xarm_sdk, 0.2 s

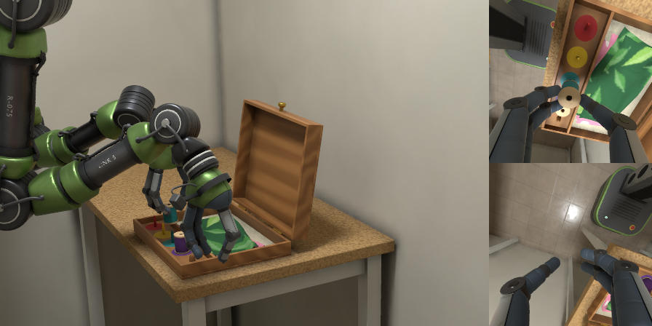R 313 -413 122, 0 0 -100, -42 91 0, 30, tips 0 -24 145, 12 23 146, -12 23 147. L 355 -99 107, 0 0 -100, 98 18 0, 22, tips 0 19 145, 12 -22 146, -12 -17 146. Base. Camera -206 -1641 674, 42 87 -28, 90 -44 -4
right.set_servo_cartesian([313.1, -412.6, 121.9, -179.9, 0.2, -155.0])
right.set_gripper_position(202)
right.move_thumb(0.0, -24.3, 145.5)
right.move_index(11.5, 23.0, 146.5)
right.move_middle(-11.5, 22.6, 146.7)
left.set_servo_cartesian([354.7, -99.2, 106.6, -179.9, 0.2, 100.1])
left.set_gripper_position(146)
left.move_thumb(0.0, 19.5, 145.1)
left.move_index(11.5, -21.9, 146.4)
left.move_middle(-11.5, -16.5, 145.9)
base.move(0.0, 0.0, 0.0)

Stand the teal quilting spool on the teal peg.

right.set_servo_cartesian([313.1, -412.7, 121.8, -179.8, 0.1, -155.0])
right.move_thumb(0.0, -24.4, 145.4)
right.move_index(11.5, 23.2, 146.4)
right.move_middle(-11.5, 22.5, 146.6)
left.set_servo_cartesian([354.7, -102.0, 89.0, -179.9, 0.1, 100.1])
left.set_gripper_position(48)
left.move_thumb(0.0, 9.8, 142.1)
left.move_index(11.5, -9.9, 142.4)
left.move_middle(-11.5, -12.3, 144.7)
